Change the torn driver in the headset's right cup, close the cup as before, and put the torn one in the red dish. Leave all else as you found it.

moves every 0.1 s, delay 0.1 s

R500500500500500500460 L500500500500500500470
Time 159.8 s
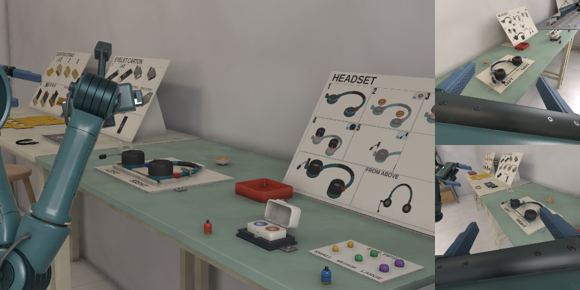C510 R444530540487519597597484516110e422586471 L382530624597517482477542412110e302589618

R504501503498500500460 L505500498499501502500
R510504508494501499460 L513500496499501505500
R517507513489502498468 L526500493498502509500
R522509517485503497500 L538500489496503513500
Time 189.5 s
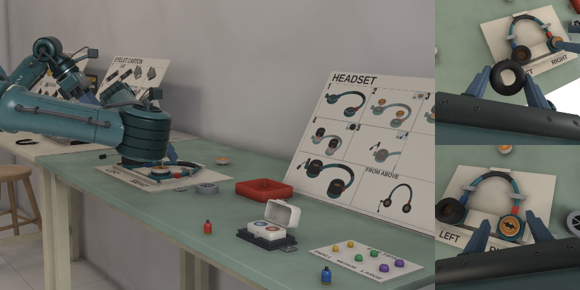C510 R464568603535571561587500451064e468536499 L424548641561579501501500400058e336558643

R500505500
R499510499
R500513499
R500512500
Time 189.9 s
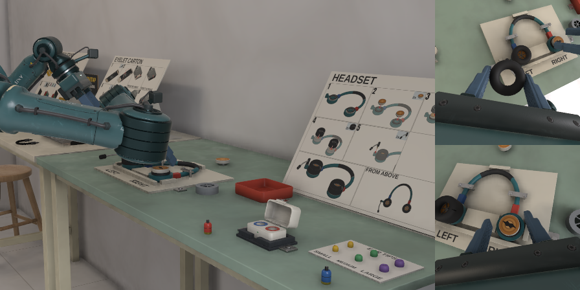C510 R464572603535571561587500451058e468537498 L424548641561579501501500400058e336558643

R500507500
hold
hold
hold
R500500500500500500478
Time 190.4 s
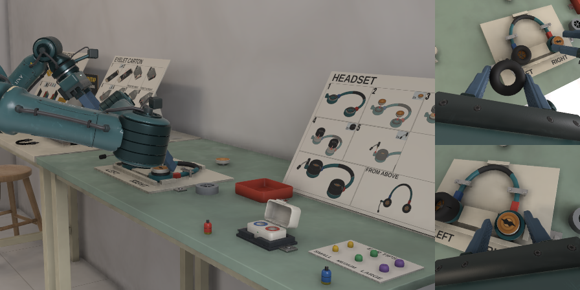C510 R464573603535571561587500451058e468538498 L424548641561579501501500400058e336558643

hold
hold
hold
hold
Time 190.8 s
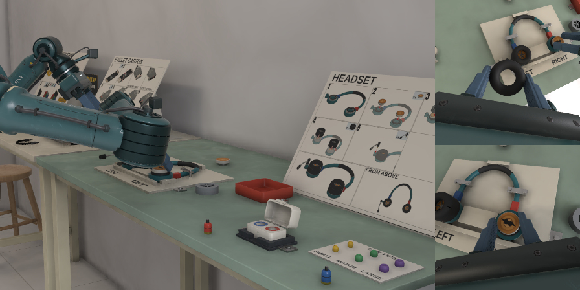C510 R464573603535571561587500451039e468538498 L424548641561579501501500400058e336558643

hold
R500496500500500500497
R500489500
R506483497500501500500
R516482492500503500500
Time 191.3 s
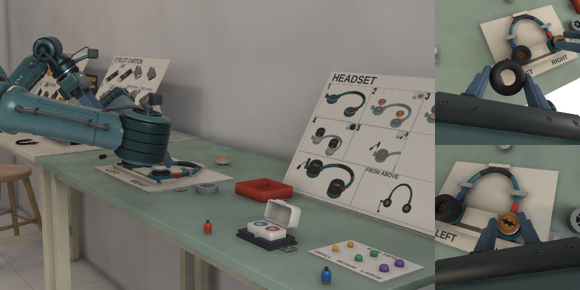C510 R465569603535571561587500450039e468536498 L424548641561579501501500400058e336558643

R529486486500506500500
R540493480500509500500e499491481
R546498476500510500500e498492477
R548500474500511500500e497494478
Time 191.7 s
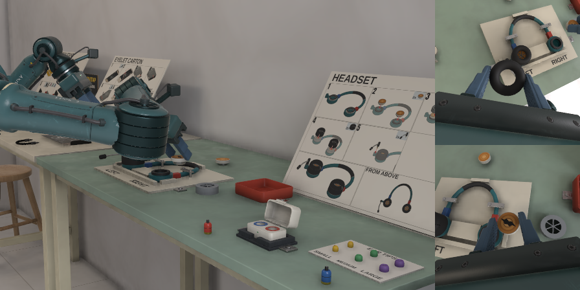C510 R481566595542571556580500440039e468533490 L424548641561579501501500400058e336557643

R548501474500511500500e497495481
R548500475500510500500
R548500475500510500500
R547499475500511500500
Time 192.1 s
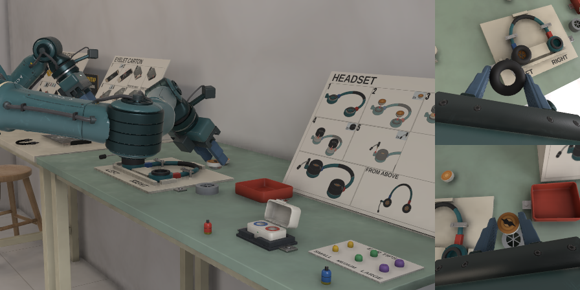C510 R502566584550571549570500428039e467531483 L424548641561579501501500400058e336557643

R547500474500511500500
R546500475500510500500
R540503478500509499500
R530509484500507499500
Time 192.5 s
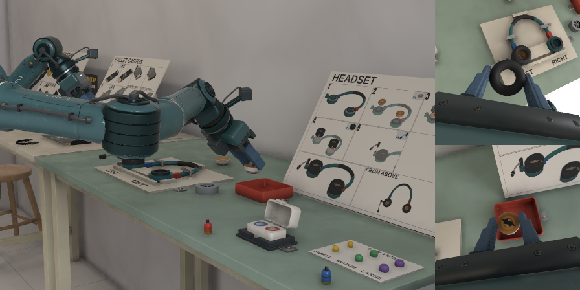C510 R522566574557571541558500419039e466531480 L424548641561579501501500400058e336557643

R519516490500504500500
R509520495500502500500
R503521498
R500519500
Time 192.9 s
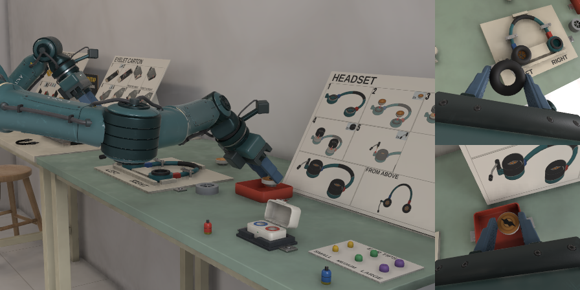C510 R527574571559571539555500416039e466533481 L424548641561579501501500400058e336557643

R500513500e500500500
R499510500
hold
R499510500499500502500
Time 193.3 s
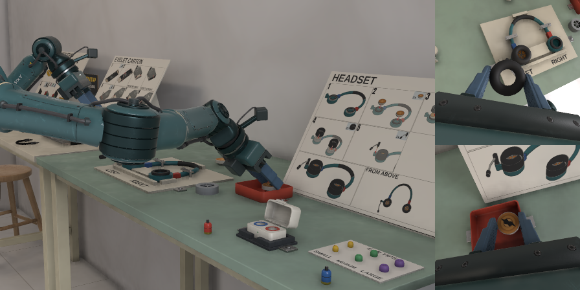C510 R527575571560570539555499416039e466533480 L423548641561579501501500400058e336558643

hold
R501501500500500500500
hold
hold
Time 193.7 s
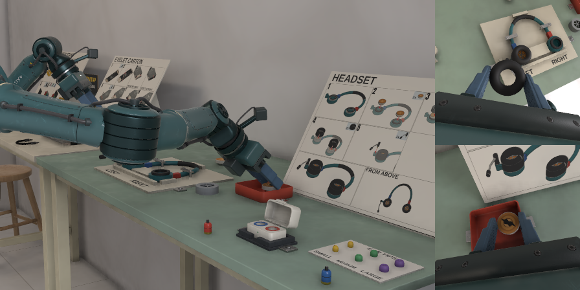C510 R528575571561569539555498416039e466533480 L424548641561579501501500400058e336558643

hold
R500500500500500500500
hold
hold
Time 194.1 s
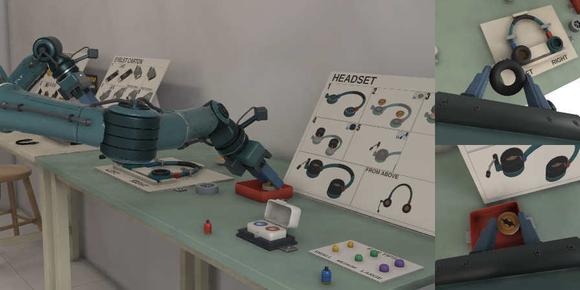C510 R528575571561569539555499416039e466533480 L424548641561579501501500400058e336558643

hold
hold
R500500500500500500511
hold
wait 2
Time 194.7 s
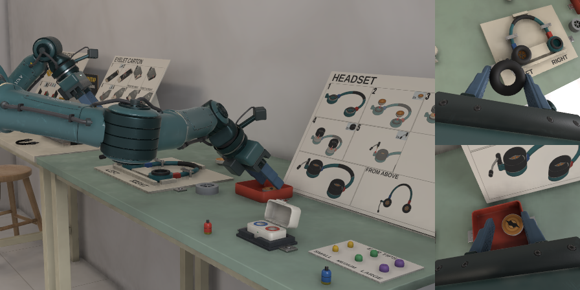C510 R527575572561569539555499417049e466533481 L424548641561579501501500400058e336558643

R502499496499501502500
R501497496499501503500
R499489501499500501500
R497476508499499500500
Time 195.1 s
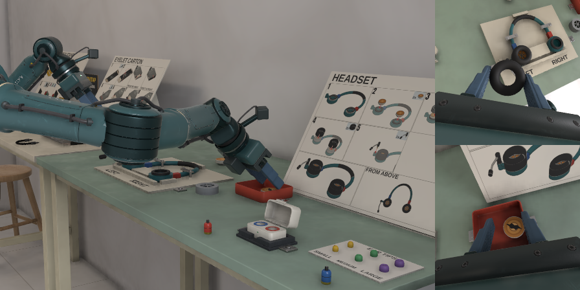C510 R527573572559571539555500417050e466532481 L424548641561579501501500400058e336558643

R491476524500496500500
R487489540500494500500
R485498548500493500500
R485500550500492500500
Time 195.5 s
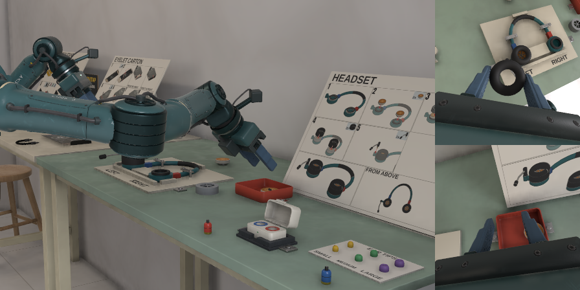C510 R522567587555571543562500421050e468533492 L424548641561580501501500400058e336558643

R485500550500491500500
R484500550500491500500
R483500550500492499500e499498539
R483500550500492499500e497497541
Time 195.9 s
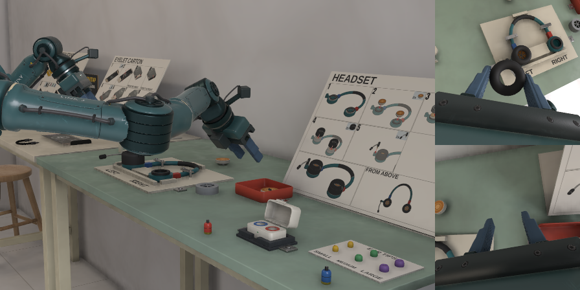C510 R515567609549571550571500430050e469533509 L424548641561579501501500400058e336558643

R484500549500492500500
R484501549500492500500
R484499549500492500500
R483499549500491500500
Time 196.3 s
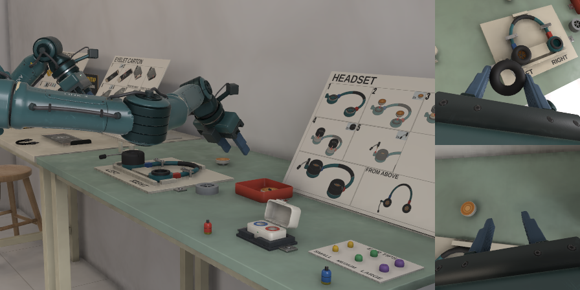C510 R507567631543571555580499439050e464533528 L424548641561579501501500400058e336558643

R484500548501492500500
R485500545501493500500
R487500537500494500500
R491500526500495500500
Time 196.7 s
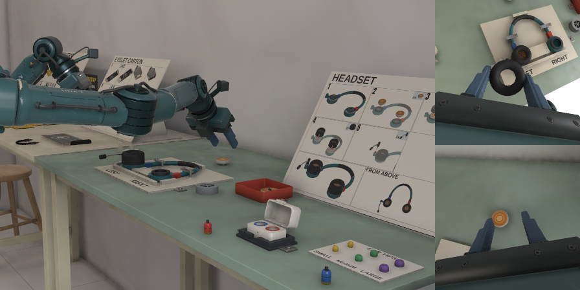C510 R501567650536571560586500449050e455531547 L424548641561579501501500400058e336558643

R496500514
R499500505
hold
hold
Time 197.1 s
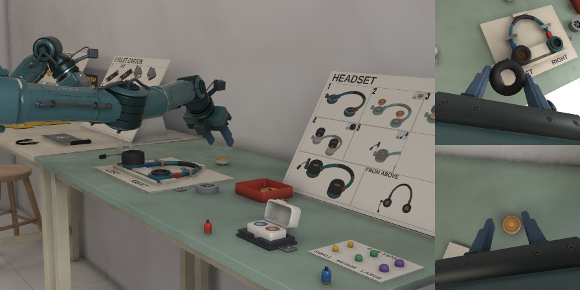C510 R500567654535571561587500451050e452531551 L424548641561579501501500400058e336558643

R502507501500500500508
R503514502
R502519503
R502519502
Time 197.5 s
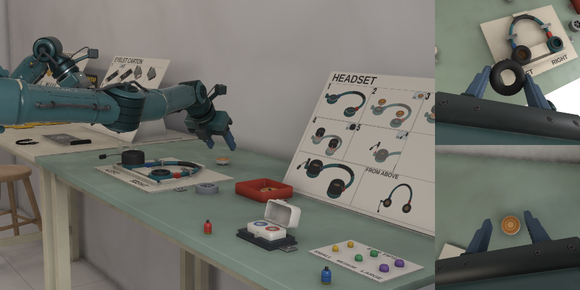C510 R500572655534571561587500451058e450532553 L424548641561579501501500400058e336558643

R501518500
R500514500
R500508500
hold
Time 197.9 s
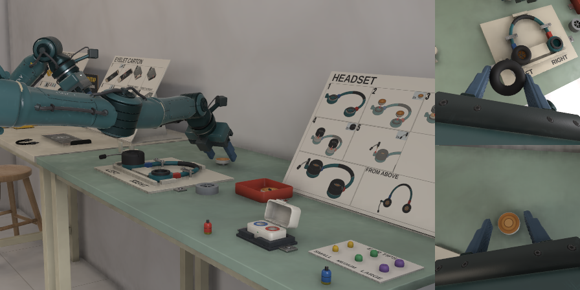C510 R501578655535571561587500451058e448535554 L424548641561579501501500400058e336558643

hold
hold
R501500500500500500478
hold
hold
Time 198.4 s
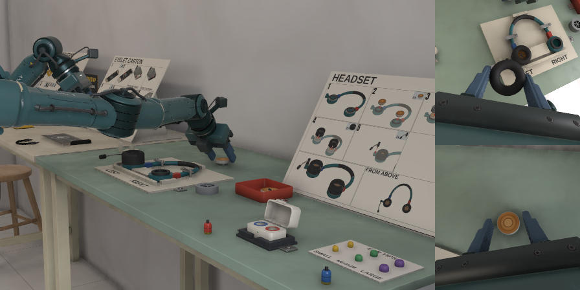C510 R501578655535571561587500451044e448535554 L424548641561579501501500400058e336558643

hold
hold
hold
R499495500
R500487500
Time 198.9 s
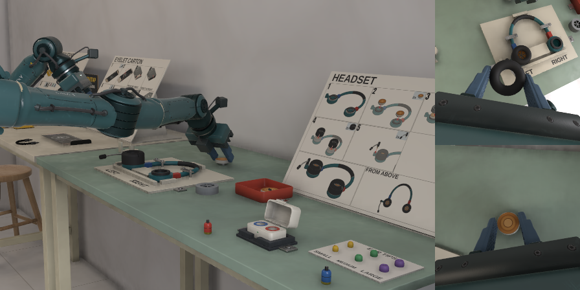C510 R501578655535571561587500451039e448535554 L424548641561579501501500400058e336558643

R500478498
R497469495
R491471488
R485484479
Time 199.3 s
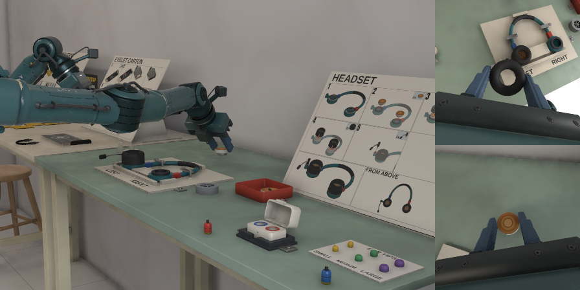C510 R500567654535571561587500451039e454531548 L424548641561579501501500400058e336558643

R481495472
R475499466
R470499461
R468500457
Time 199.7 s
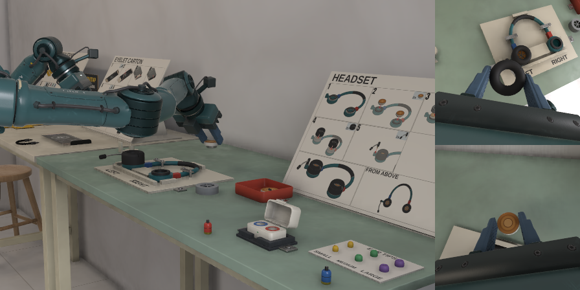C510 R490564640535571561587500451039e464533529 L424548641561579501501500400058e336558643

R469501457
R468501457500500500500
R468500457
R469500458
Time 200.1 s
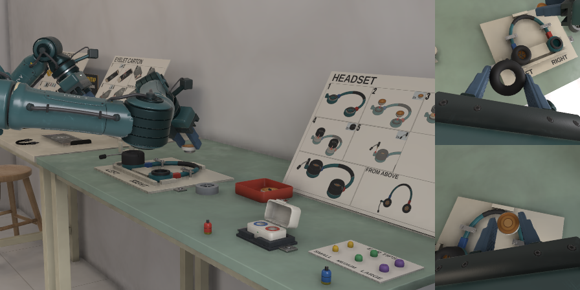C510 R476564621535571561587499451039e468534511 L424548641561579501501500400058e336558643

R470500460
R476504469
R485511479e500500482
R492515489
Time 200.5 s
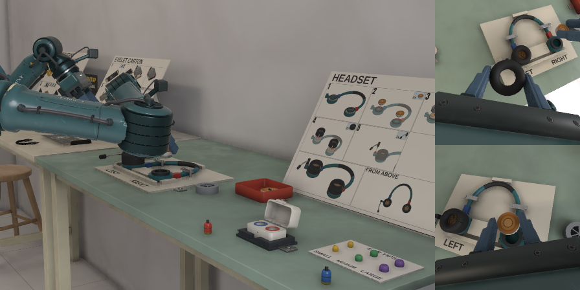C510 R465565605535571561587499451039e469535500 L424548641561579501501500400058e336558643

R497515496
R499512500
hold
hold
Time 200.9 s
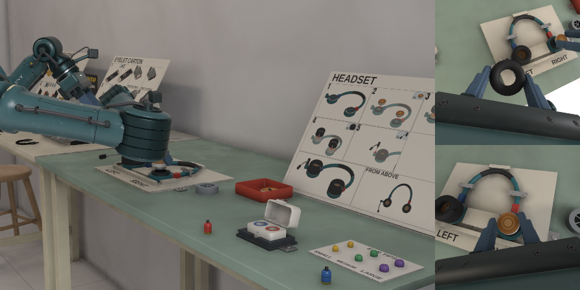C510 R464571603535571561587500451039e468536499 L424548641561579501501500400058e336558643

R500500500
R501501500
R500503500
R500505500
R500507500
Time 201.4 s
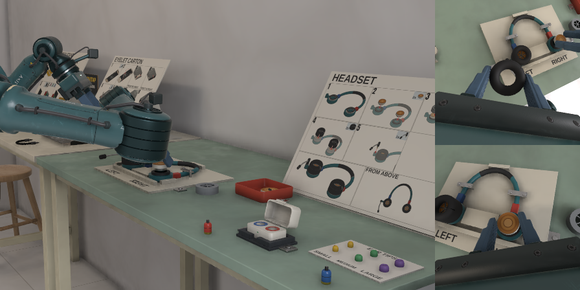C510 R464572603535571561587500451039e468537498 L424548641561579501501500400058e336558643

R500507500
hold
hold
hold
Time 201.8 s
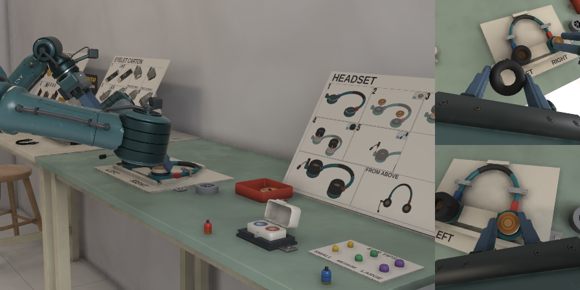C510 R464574603535571561587500451039e468538498 L424548641561579501501500400058e336558643

R500500500500500500518
hold
hold
hold
hold
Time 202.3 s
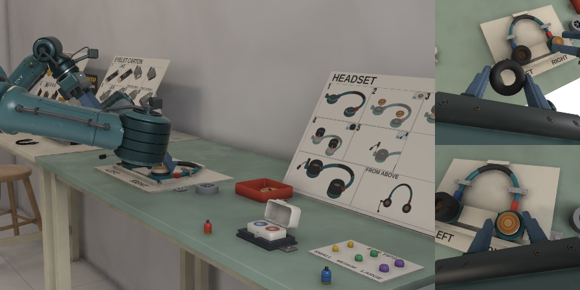C510 R464574603535571561587500451057e468538498 L424548641561579501501500400058e336558643

hold
R500496500
R501489500
R505487496496499502500
R512490490490498505500
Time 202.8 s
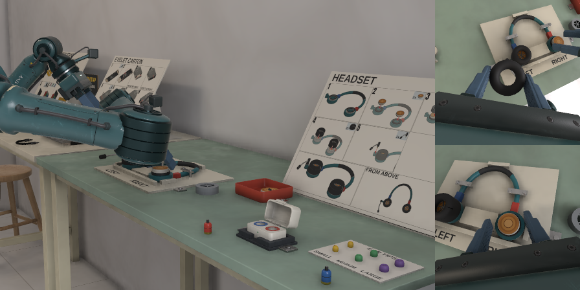C510 R464571603534572561587500451057e468536498 L424548641561579501501500400058e336558643

R517494486486497507500
R519498485485497507500
R518501485484497507500
R518501485484497508500
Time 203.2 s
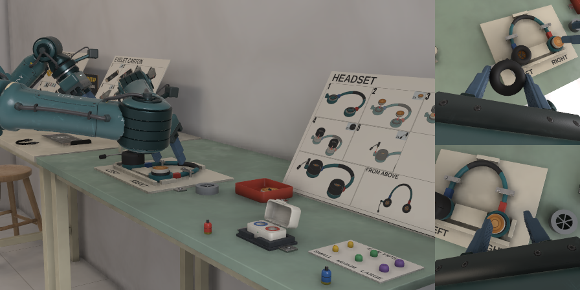C510 R472569597525586545589498455057e469530499 L424548641561579501501500400058e336558643

R518500485485497508500
R517501485485496507500
R517501485484496507500
R518500484484497507500
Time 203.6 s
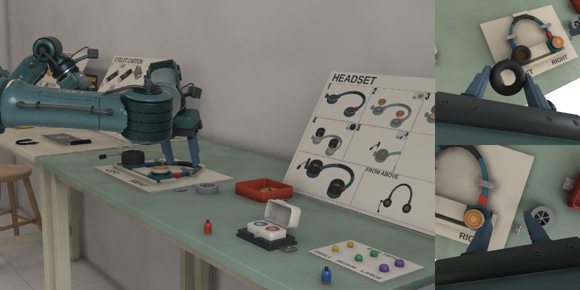C510 R479569591512596525592498461057e469528504 L424548641561579501501500400058e336558643

R519501483485497507500
R520504482486497507500
R519507485489498505500
R516509489494499502500
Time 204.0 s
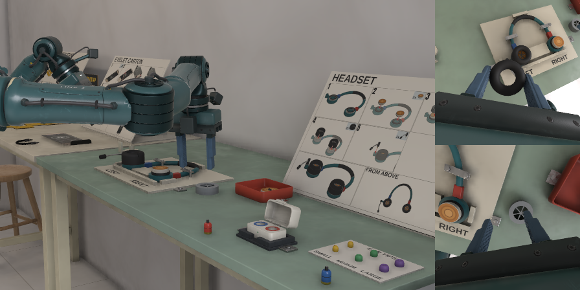C510 R488570584501600504594500466057e469526510 L424548641561579501501500400058e336558643

R510508493
R505504497499500500500
hold
hold
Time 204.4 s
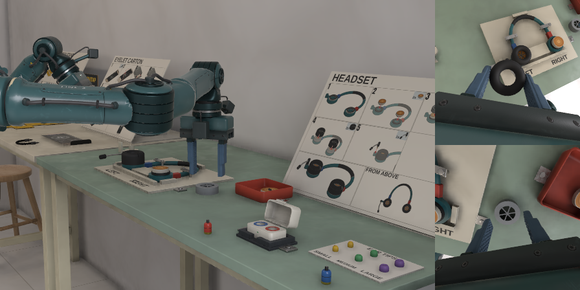C510 R492573581500600500594500466057e469526510 L424548641561579501501500400058e336558643

hold
R500506500500500500512
R499512500
R499515499
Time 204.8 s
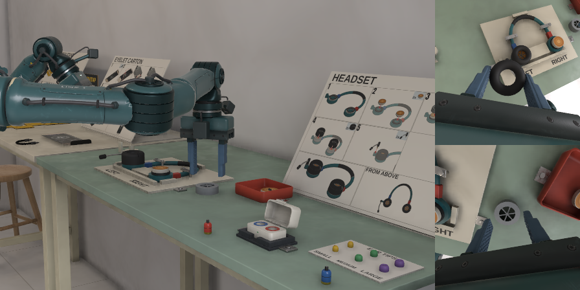C510 R492574581500600500594500466061e469527510 L424548641561579501501500400058e336558643

R500515500
R500514500
R500512500
R500507500
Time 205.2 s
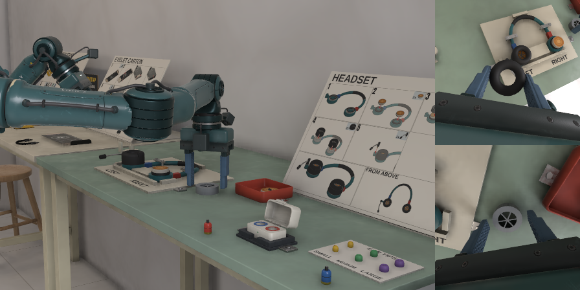C510 R491581581500600500594500466069e469530510 L424548641561579501501500400058e336558643

hold
hold
hold
R500500500500500500478
hold
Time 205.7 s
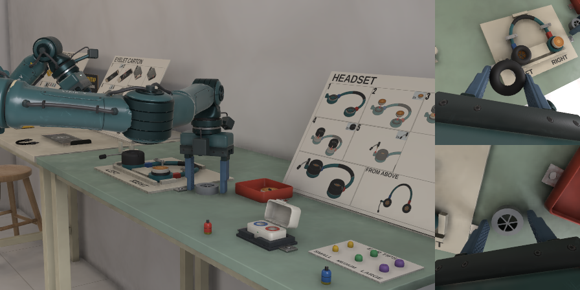C510 R491582581500600500594500466069e469530510 L424548641561579501501500400058e336558643

hold
hold
hold
hold
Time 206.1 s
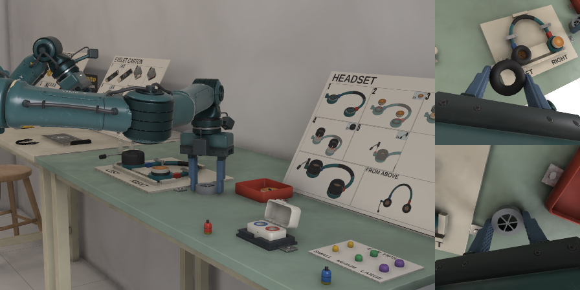C510 R491582581500600500594500466051e469530510 L424548641561579501501500400058e336558643

R500495500500500500495
R500487500
R498478502500498500500
R494470505500495500500e500485502
R489473509500490500500
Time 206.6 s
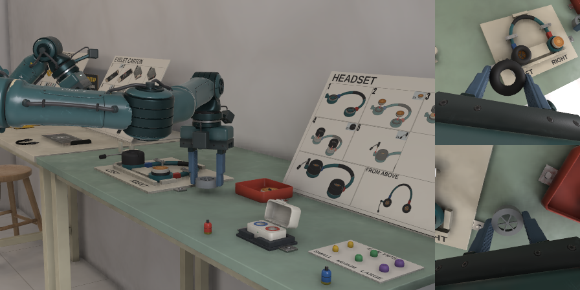C510 R491575582500600500595500468051e469526510 L424548641561579501501500400058e336557643

R484484512500485500500
R482494514500482500500
R482498514500482500500
R481499514500482500500
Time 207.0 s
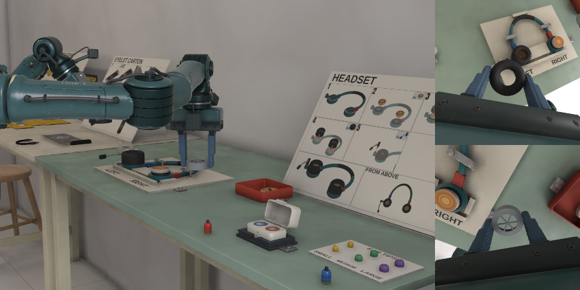C510 R484568587500600500600500491051e469524514 L424548641561579501501500400058e336557643

R481499514500482500500
R482499515500482500500
R482499514500482501500
R482499514500482501500
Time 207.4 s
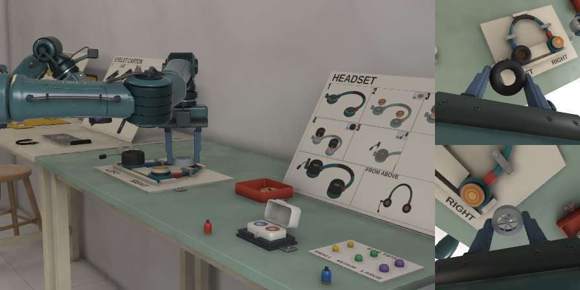C510 R476568593500600500598500518051e468524520 L424548641561579501501500400058e336557643

R482499514500482500500
R481500514500482500500
R481501514500482500500
R484504512500486500500
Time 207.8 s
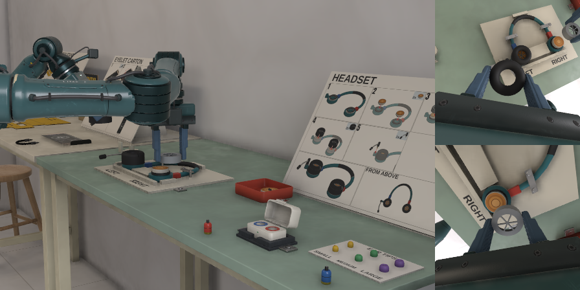C510 R467568599500600500589500545051e466524525 L424548641561579501501500400058e336557643

R489509509500492500500
R494510505500497500500
hold
hold
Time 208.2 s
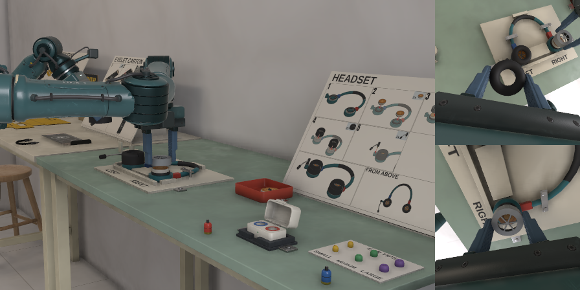C510 R463571602500600500584500554051e465525528 L424548641561579501501500400058e336557643

hold
R501504500
R501509500
R501511500
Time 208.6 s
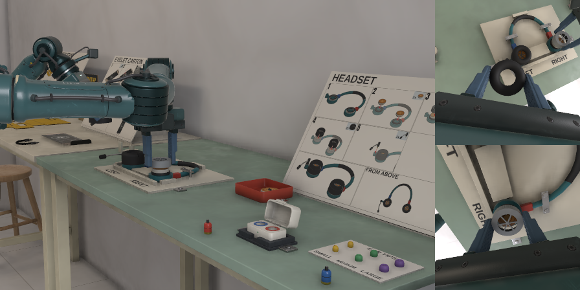C510 R463573602500600500584500554051e465526528 L424548641561579501501500400058e336557643

R500509500
R500505500
hold
R500501500500499500500
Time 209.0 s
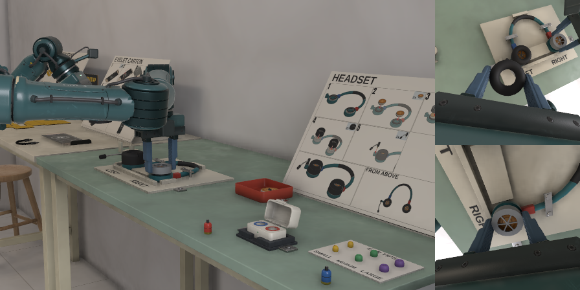C510 R463575602500600500584500554051e465527527 L424548641561579501501500400058e336557643

hold
hold
R500501500500521500500
R500501500500542500500
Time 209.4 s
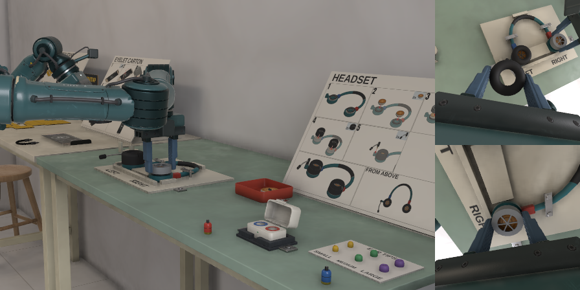C510 R463575602500600500590500544051e465527527 L424548641561579501501500400058e336557643

R500501500501549500500
R500501500501550500500
R500501500500550500500
R500501500500550500500
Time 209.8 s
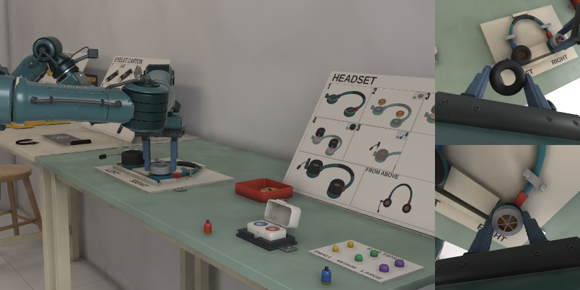C510 R463575602500600500596500471051e465528527 L424548641561579501501500400058e336557643

R500501500500550500500
R500501500500550500500
R500501500501550499500
R500501500501550499500e501498499
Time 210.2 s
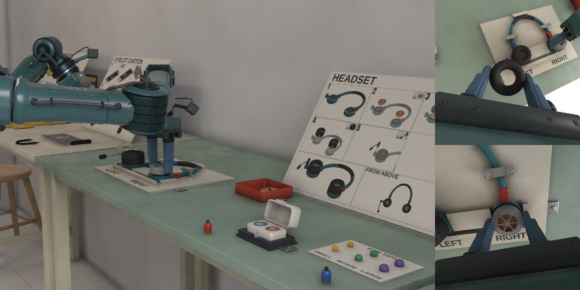C510 R463575602500600500550500413051e465529528 L424548641561579501501500400058e336557643

R500501500500550500500
R500501500500550500500
R500501500501550500500
R500501500501550500500
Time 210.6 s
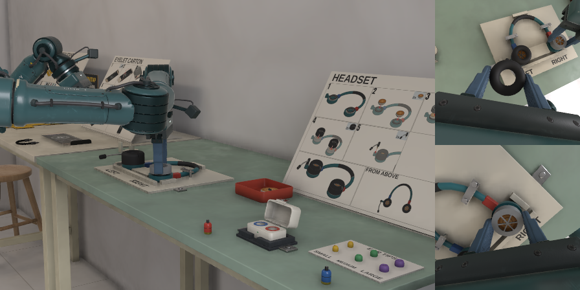C510 R463575602500600499477499403051e465529528 L424548641561579501501500400058e336558643

R500501500501550500500
R500501500501549500500
R500501500501549500500
R500501499501547499500
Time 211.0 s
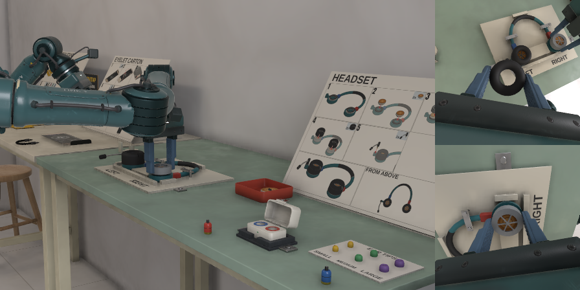C510 R463575602499600499417499444051e465530528 L424548641561579501501500400058e336558643

R500501499501530499500
hold
hold
hold
